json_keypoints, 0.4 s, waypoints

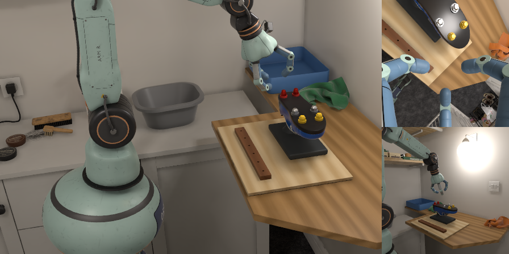R 414 69 1179, 39 7 -92, 44 -89 12, 50, tips 0 -33 134, 28 16 134, -29 17 134. Base. Camera 184 -1139 1690, 0 89 -46, 100 -4 -7
{"arm": {"points": [366.9, 61.1, 1289.3, 398.6, 100.1, 1174.9, 428.9, 38.0, 1183.4], "thumb": [0.0, -32.6, 133.8], "index": [28.4, 16.5, 134.1], "middle": [-28.6, 16.5, 133.9]}, "base": [0.0, 0.0, 0.000]}

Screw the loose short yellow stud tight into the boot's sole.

{"arm": {"points": [358.7, 59.8, 1287.7, 393.8, 99.5, 1174.5, 424.0, 37.1, 1183.6], "thumb": [0.0, -33.0, 134.3], "index": [28.2, 16.9, 134.2], "middle": [-28.9, 16.5, 134.4]}, "base": [-0.6, 0.0, 0.000]}
